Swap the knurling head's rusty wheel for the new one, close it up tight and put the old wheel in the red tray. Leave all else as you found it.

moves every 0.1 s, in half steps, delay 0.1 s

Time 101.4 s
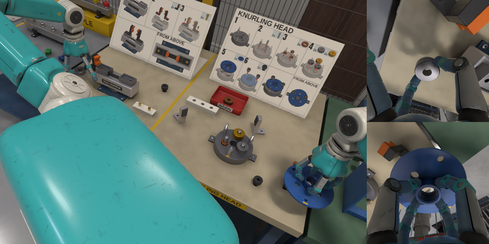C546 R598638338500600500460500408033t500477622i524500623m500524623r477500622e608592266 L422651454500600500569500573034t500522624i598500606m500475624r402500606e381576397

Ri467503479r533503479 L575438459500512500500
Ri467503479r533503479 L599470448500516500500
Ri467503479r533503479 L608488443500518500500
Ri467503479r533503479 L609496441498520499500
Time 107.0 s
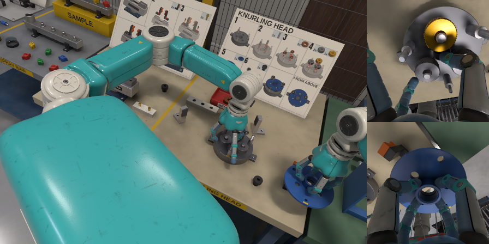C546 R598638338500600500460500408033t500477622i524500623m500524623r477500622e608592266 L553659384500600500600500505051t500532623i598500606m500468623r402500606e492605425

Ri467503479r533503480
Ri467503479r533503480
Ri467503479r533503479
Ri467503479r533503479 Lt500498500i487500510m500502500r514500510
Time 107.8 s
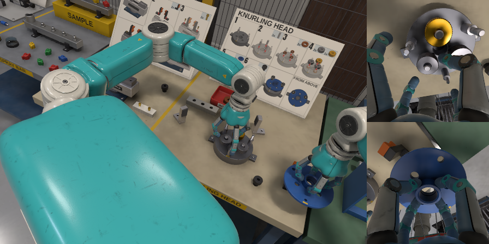C546 R596638339500600500460500408033t500477622i524500623m500524623r477500623e608592268 L552649385500600500600500507047t500530623i564500622m500470623r436500623e491600425

R446496568i467503479r533503479 L458434551500468500500i486500501r513500501
R433498584i467503479r533503479 L439468578500452500500i487500500r512500500
R427498590i467503479r533503480 L429490591500442500500i487500500r511500500
R427498592t500522489i467503479r533503480e457492597 L427494592500440500500i488500500r511500500
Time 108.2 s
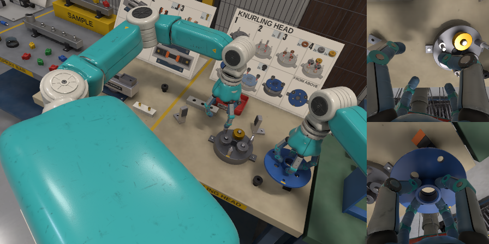C546 R581639359500600499460499408033t500477622i524500623m500524623r477500623e603593287 L539640403500600500589500545047t500530623i547500623m500470623r452500623e476595433

R427496590i467503479r533503480 L428494589500442500500i488500500r512500500e404490534
R427496590i467503479r533503479 L427494590499442502500i488500500r512500500
R428500589i467503479r533503479 L427494590499440502500i488500500r512500500
R432504586i467503479r533503479 L429494591500440500500t500497499i497500499m500504498r503500499
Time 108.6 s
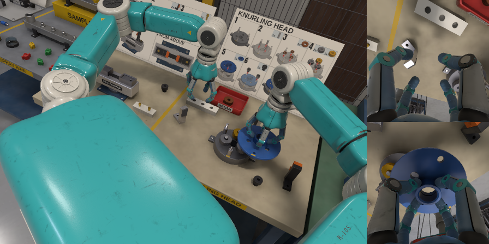C546 R567639377500600499460499408033t500477622i524500623m500524623r477500622e590592308 L525640420500600499565501576047t500530623i535500623m500470623r463500623e455593439

R451514562i467503479r533503479 L429492591500442500500t500488496i486500496m500517494r514500496
R473528532i467503479r533503479 L429492591500442500500t500501500i497500500m500499500r504500500
R492524509i467503479r533503479 L434492587502444501500
R497508501502500501500i467503479r533503479 L437494579502448501500i503500502m500491503
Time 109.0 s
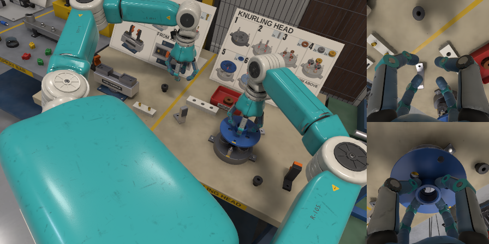C546 R560645386500600499460499408033t500477623i524500623m500524623r477500622e582595317 L509639443500600500522500598043t500529622i529500623m500473622r470500623e437592440

Ri467503479r533503479 L448496564500458500500
Ri467503479r533503479 L462496547500470500500
Ri467503479r533503479 L479496523502484501500
Ri467503479r533503479 L492496508502494501500
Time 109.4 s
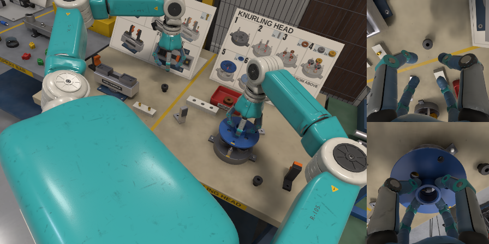C546 R560645386500600500460500408033t500477623i524500623m500524623r477500622e582595316 L502639452500600500502500600047t500530623i530500623m500470623r469500623e430592439

Ri467503479r533503479
Ri467503479r533503479
Ri467503479r533503479
Ri467503479r533503479
R498496499i467503479r533503479 Lt500499500i498500499m500502499r502500499
R498498499i467503479r533503479 Lt500490497i485500495m500516495r516500495
R498502499i467503479r533503479 Lt500499500i499500500m500502500r502500500
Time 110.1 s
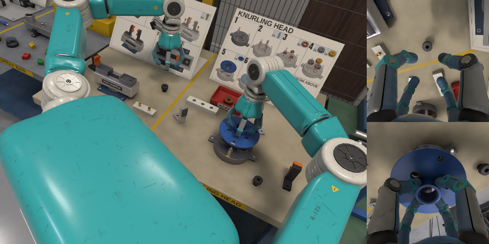C546 R560645386500600500460500408033t500477623i524500623m500524623r477500622e582595316 L502638452500600500502500600045t500530623i529500623m500471623r470500623e430592439

R498506499i467503479r533503479 Lt500489496i484500494m500516494r516500494
R498506499i467503479r533503479 Lt500503502i505500502m500494502r495500502
R497506497i467503479r533503479 Li505500502
R497506497t500522488i467503479r532503479
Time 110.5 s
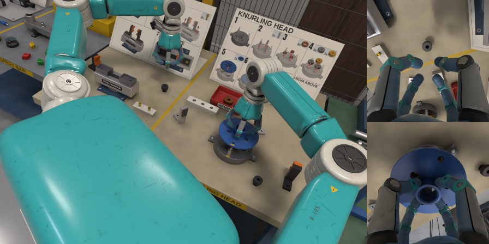C546 R560647386500600500460500408033t500477623i524500623m500524623r477500622e583597316 L502638452500600500502500600031t500524622i521500620m500480621r479500621e430592439

R498506499i467503479r533503479
R498506499i467503479r533503479
R498506499i467503479r532503479
R499506497i467503479r532503479
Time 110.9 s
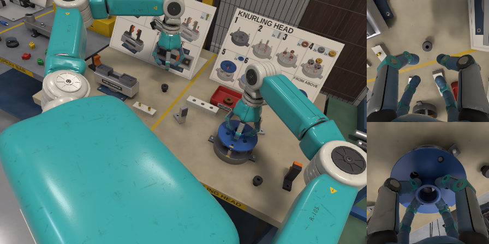C546 R560649386500600500460500408033t500477622i524500623m500524623r477500622e583598316 L502639452500600500502500600041t500528623i527500623m500473623r473500623e430592439

R499506497i467503479r532503479
R498506499i467503479r532503480
R498506499i467503479r532503480
R498504499i467503479r532503480
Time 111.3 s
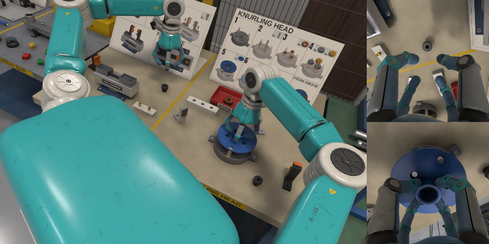C546 R560652386500600500460500408033t500477622i524500623m500524623r477500622e583599316 L502638452500600500502500600041t500528623i527500623m500473623r473500623e430592439

Ri467503479r532503480
Ri467503479r532503480
Ri467503479r532503480
Ri467503479r532503480
R498498499t500514494i478502490m500478490r521502490 L498500499500492500500
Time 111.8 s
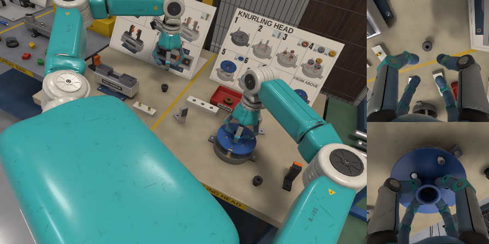C546 R560652386500600500460500408033t500477622i524500623m500524623r477500622e583600316 L502638452500600500502500600041t500528623i527500623m500473623r473500623e430592439

Rt500502499i496500499m500496499r504500499 L498504499500472500500
Rt500499500i501500500m500501500r499500500 L498510499498450499500
Rt500498500i502500500m500502500r498500500 L499518497498430499500
R499486497t500497500i503500500m500503500r497500500 L498530499500420500500e500500500
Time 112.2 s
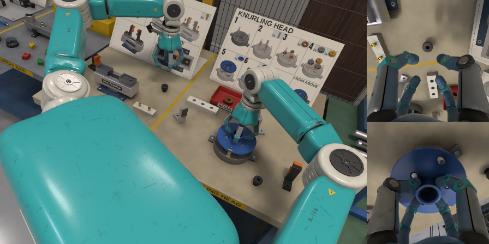C546 R560652386500600500460500408038t500475623i526500623m500526623r475500623e583600316 L502641452500600499467501595041t500528623i527500623m500473623r473500623e430592439

R499460497t500496500i503500500m500503500r497500500 L500550500500422500500
R509438484e508464486 L500562500500436500500
R533440455500496500500r498500500e536464457 L498562499500464500500
R557458425500494500500t500499500i501500500m500501500r498500500e563478427 L499546497
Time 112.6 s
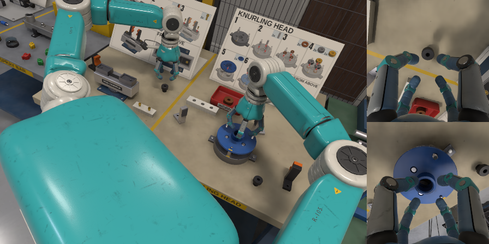C546 R563643382500600500461500408044t500471623i529500623m500529623r472500623e586594312 L502655452500600499429500571041t500528623i527500623m500473623r473500623e430595440

R570474406500492500500t500499500i501500500m500501500r498500500e571486409 L502518496
R571486402500492500500i501500500 L499502497
R571492402498492499500t500499500
R571492402498492499500
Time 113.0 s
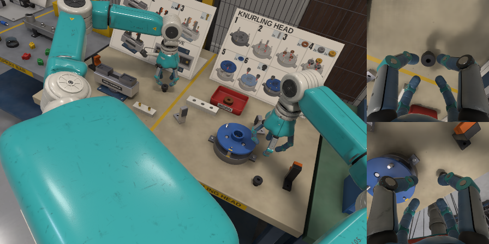C546 R581639358500600500467500406046t500470623i530500623m500530623r470500623e601592291 L502658452500600500429500570041t500528623i527500623m500473623r473500623e430597440

R570492404500492500500
R561492415500492500500e528498407
R545492437497494501500e515496437
R528494460497496501500e508496458
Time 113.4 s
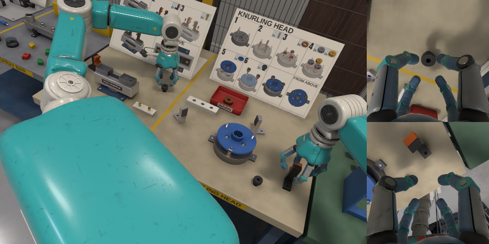C546 R594638342500600500472500404046t500470623i530500623m500530623r470500623e607592272 L502657451500600500429500571041t500528623i527500623m500473623r473500623e430597440

R514496482e504502482
Re501498494
hold
hold
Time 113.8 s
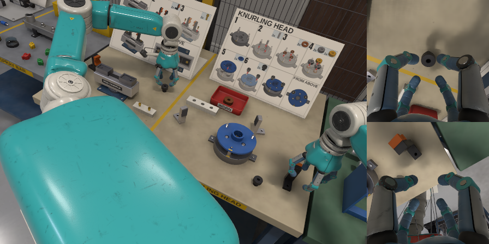C546 R595638341500600500472500404046t500470623i530500623m500530623r470500623e608592270 L502658452500600500429500571041t500528623i527500623m500473623r473500623e430596440

hold
L498514499t500497500i498500500m500502500r502500500
L496530500t500495499i494500499m500505499r505500499
L496534500t500485494i480500492m500520492r520500492
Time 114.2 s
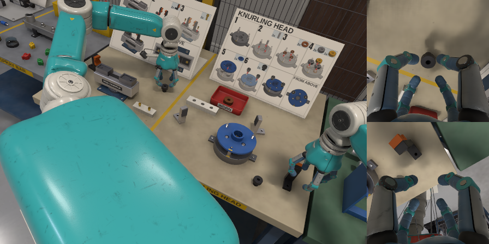C546 R595638341500600500472500404046t500470623i530500623m500530623r470500623e608592270 L502661452500600500429500571038t500525623i526500623m500474623r474500623e430598440

L498526499t500495498i494500498m500506498r506500498
L498514499t500503502i503500502m500497502r497500502
L498506499t500507503i508500504m500491504r492500504
Li508500504m500492504r492500504
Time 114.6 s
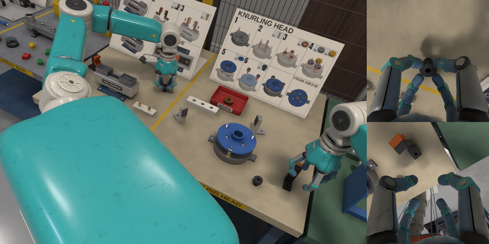C546 R595638341500600500472500404046t500470623i530500623m500530623r470500623e608592270 L501665452500600500429500571032t500523623i522500623m500478622r478500622e430599440

Li503500501m500497501r497500501
Lt500499500i501500500
Lt500499500i499500499m500501499r501500499
Lt500495500i494500500m500506500r506500500
Lt500495500i494500500m500506500r506500500
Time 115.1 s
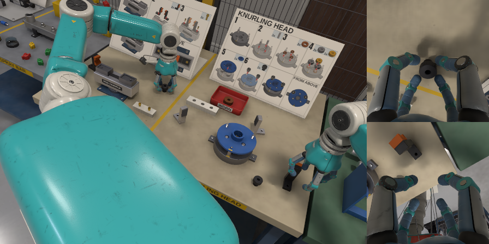C546 R595638341500600500472500404046t500470623i530500623m500530623r470500623e608592270 L501666452500600500429500571035t500524623i525500623m500475623r475500623e430599440

Lt500495500
Lt500495500i494500500m500506500r506500500
Lt500495500i494500500m500506500r506500500
Lt500500499i499500499m500501499r506500499
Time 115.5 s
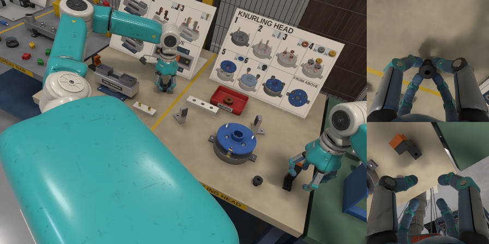C546 R595638341500600500472500404046t500470623i530500623m500530623r470500623e608592270 L501665452500600500429500571024t500518624i519500624m500481624r481500624e430599440

Lt500493497i490500495m500510495r510500495
Lt500487493i481500489m500519489r518500489
Lt500484492i477500487m500522488r521500487
Lt500488494i481500491m500518491r517500491
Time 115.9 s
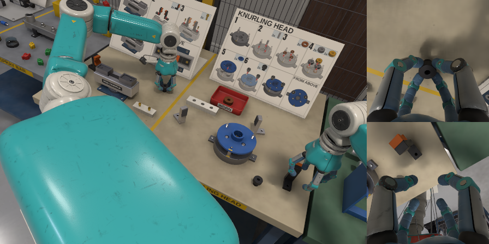C546 R595638341500600500472500404046t500470623i530500623m500530623r470500623e608592270 L502665452500600500429500571022t500517623i518500623m500482623r483500623e430599440

L498480499i482500491
L498454499
L501424498
L502400495
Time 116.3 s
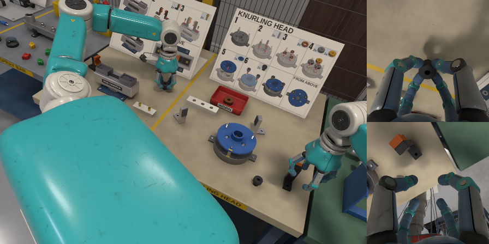C546 R595638341500600500472499404046t500470623i530500623m500530623r470500623e608592270 L501659452500600500429500571021t500517623i518500623m500482623r483500623e430596440

L516400479
L541420452
L564450430t500487494i481500490m500518491r518500491e562484503
L576478417e574486502
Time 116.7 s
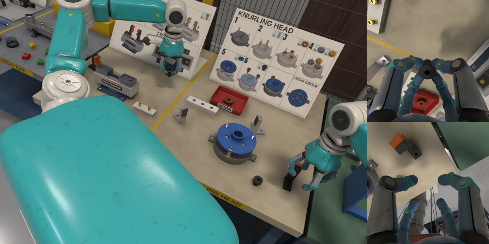C546 R595638341500600500472500404046t500470623i530500623m500530623r470500623e608592270 L510640443500600500429500571021t500517623i518500623m500482623r483500623e437591440

L578494412e581498500
L578496412e587504497
L580496413e590498489
L581496411e596496481
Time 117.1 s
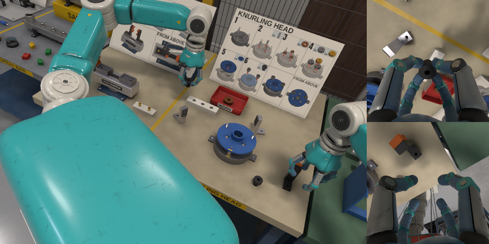C546 R595638341500600500472500404046t500470623i530500623m500530623r470500623e608592270 L525640426500600500429500571021t500517623i518500623m500482623r483500623e456591439

L579496410
L578496412
L577498414
L576500417
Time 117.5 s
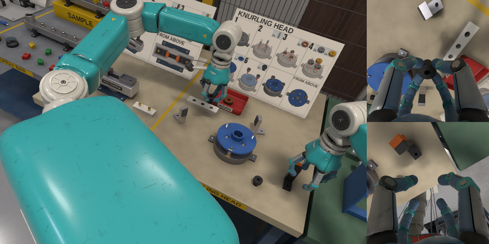C546 R595638341500600500472500404046t500470623i530500623m500530623r470500623e608592270 L545640404499600500429499571021t500517623i518500623m500482623r483500623e478590431

L559508434
L532524462
L511526485
L502512496
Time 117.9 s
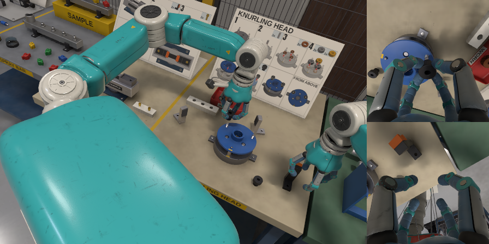C546 R595638341500600500472500404046t500470623i530500623m500530623r470500623e608592270 L554643395499600500429499571021t500517623i518500623m500482623r483500623e488592426

hold
hold
hold
L498498499
L498502499
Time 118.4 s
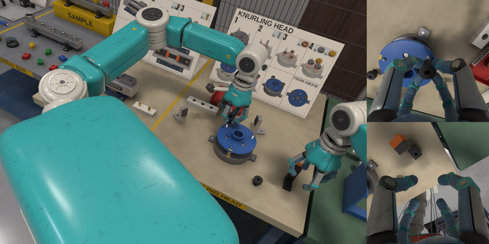C546 R595638341500600500472500404046t500470623i530500623m500530623r470500623e608592270 L554644395500600500429500571021t500517623i518500623m500482623r483500623e488593426

L498504499
L498506499
L498508499
L498510499t500487493m501518491
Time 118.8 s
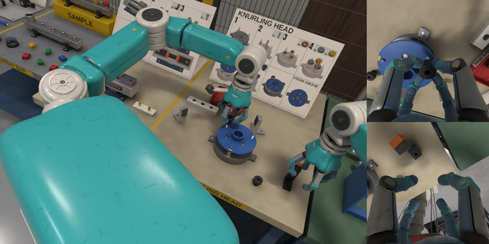C546 R595638341500600500472500404046t500470623i530500623m500530623r470500623e608592270 L554646395500600500429500571021t500517623i518500623m500482623r483500623e488594426

L498508499m501518491
L499508497m501518491
L501506498m501518491
Lm501518491
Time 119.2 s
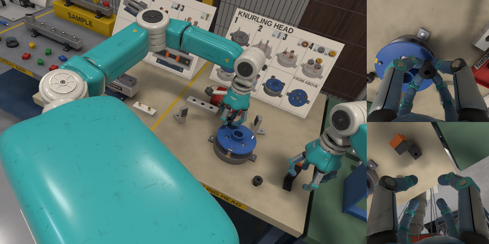C546 R595638341500600500472500404046t500470623i530500623m500530623r470500623e608592270 L554649395500600500429500571021t500517623i518500623m500483623r483500623e488595426

L501498498499500497500t500486493i480500490m501519491r519500490
Lt500484492i477500488m502521489r521500488
Lt500483491i475500486m502523487r523500486
L501498498500526500500m502523487
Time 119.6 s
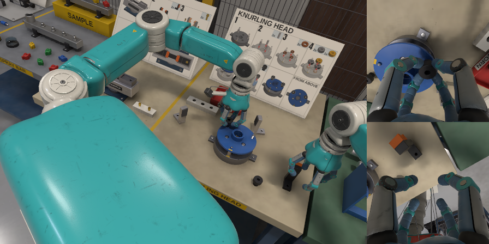C546 R595638341500600500472500404046t500470623i530500623m500530623r470500623e608592270 L554649395500600500429501571021t500517623i518500623m500483623r483500623e488595427

L501498498500572500500m502523487
L501498498500606500500m502523487
L501498498503618499500m502523487
L501498498503620499500m502523487
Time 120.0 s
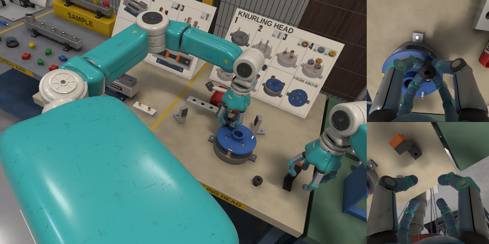C546 R595638341500600500472500404046t500470623i530500623m500530623r470500623e608592270 L554649395500600500479500598021t500517623i518500623m500483623r484500623e488597427

L499498497500620500500m502523487
L499498497500620500500m502523487
L499498497501618498500m502523487
L499498497501618498500i475501486m502523487r523501487
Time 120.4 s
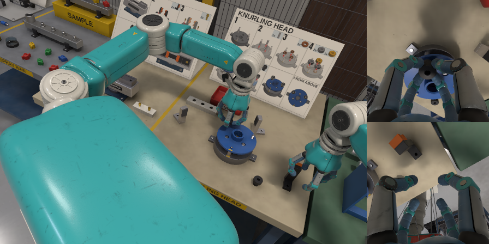C546 R595638341500600500472499404046t500470623i530500623m500530623r470500623e608592270 L554649395500600500563500577021t500517623i518500623m500483623r483500623e488598427

L499498497502618501500i475501486m502523487r523501487
L499498497502618501500i476501486m502523487r523501487
L499498497500618500500i475501486m502523487r523501487
L498498499501618498500i475501486m502523487r523501487
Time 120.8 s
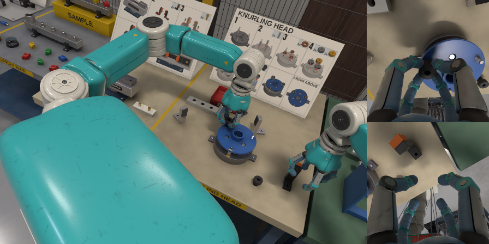C546 R595638341500600500472500404046t500470623i530500623m500530623r470500623e608592270 L554649395500600500600500500021t500517623i518500623m500483623r483500623e488600427

L498498499501618498500i475501486m502523487r523501487
L498498499500618500500i476501486m502523487r523501487
L498498499502618501500i476501486m502523487
L500498500502618501500i476501486m502523487
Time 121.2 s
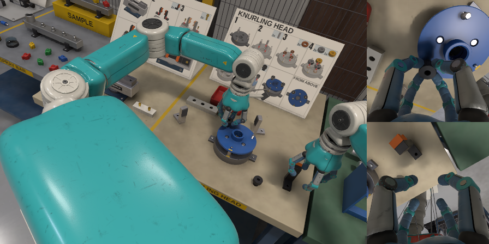C546 R595638341500600500472500404046t500470623i530500623m500530623r470500623e608592270 L554649395500600500563500422021t500517623i518500623m500483623r483500623e488601427

L500498500500620500500i476501486m502523487
L500498500500620500500i476501486m502523487
L500498500501618498500t500483490i476501486m502523487r523501486
L500498500501618498500i476501486m502523487r523501486
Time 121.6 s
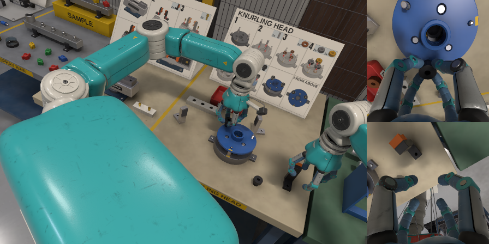C546 R595638341500600500472500404046t500470623i530500623m500530623r470500623e608592270 L554649395500600500478500402021t500517623i517500623m500483623r483500623e488602427

L500498500500618500500i476501486m502523487r523501486
L500498500502618501500i476501486m502523487
L500498500503618499500i476501486m502523487r523501487
L501498498501618498500i476501486m502523487r523501487
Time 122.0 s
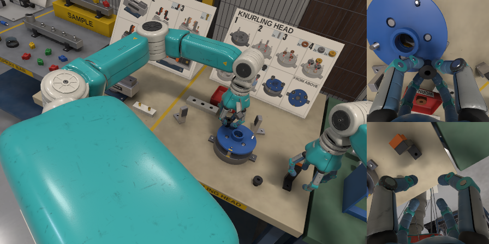C546 R595638341500600500472500404046t500470623i530500623m500530623r470500623e608592270 L554649395500600500410500456021t500517623i518500623m500483623r483500623e488603427

L501498498500618500500i476501486m502523487r523501487
L501498498502592501500i476501486m503523487r523501487
L501498498502544501500i476501486m503523487r523501487
L501498498500512500500i476501486m503523487r523501487
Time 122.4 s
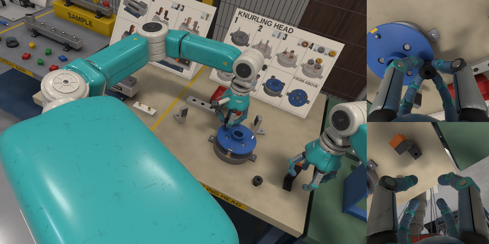C546 R595638341500600500472500404046t500470623i530500623m500530623r470500623e608592270 L554649395500600500404500527021t500517623i518500623m500483623r483500623e489604427

Li476501486m503523487r523501487
Li476501486m503523487r523501487
Li476501486m503523487r523501487
Li476501486m503523487r523501487
Li476501486m503523487r523501487
Li476501486m503523487r523501487
Lt500490495i484501493m502515493r515501493
L499498497500498500500t500498499i497500499m500503499r503500499
L499498497500478500500t500501500i501500500m500499500r499500500
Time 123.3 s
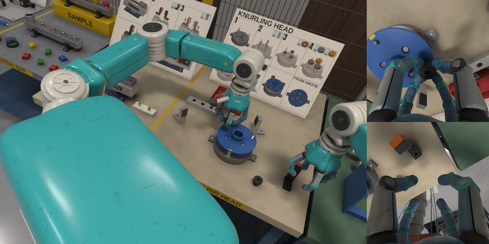C546 R595638341500600500472500404046t500470623i530500623m500530623r470500623e608592270 L554649395500600500404500527023t500518623i518500623m500482623r482500623e489604427

L499498497500434500500t500502500i502500500m500498500r498500500
L499498497500398500500t500503500i503500500m500497500r497500500
L499498497500384500500t500505500i505500500m500494500r494500500
L498496499498382499500t500505500
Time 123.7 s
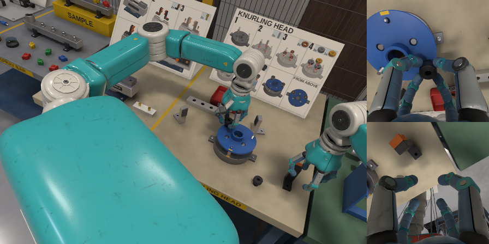C546 R595638341500600500472500404046t500470623i530500623m500530623r470500623e608592270 L554649395500600500406500465029t500521623i521500623m500479623r479500623e489603427

L498496499498382499500t500503500
L498498499500382500500
L498498499500382500500
L498496499500382500500
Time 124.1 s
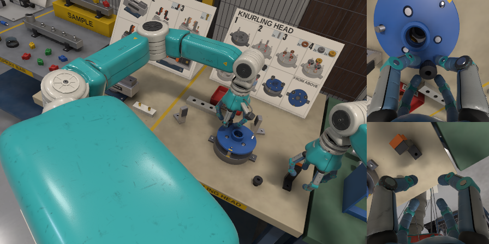C546 R595638341500600500472500404046t500470623i530500623m500530623r470500623e608592270 L554649395500600500468500405036t500524623i524500624m500475623r475500623e489603427

L498496499500382500500
L498496499498382499500
L499496497498382499500
L498496499500382500500
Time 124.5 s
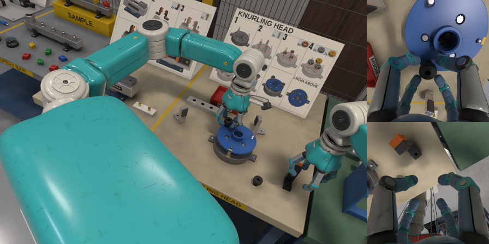C546 R595638341500600500472500404046t500470623i530500623m500530623r470500623e608592270 L554649395500600499554499416036t500524623i524500624m500475623r475500623e488602427

L498498499500382500500
L500498500500382500500
L498496499500382500500
L499496497498382499500
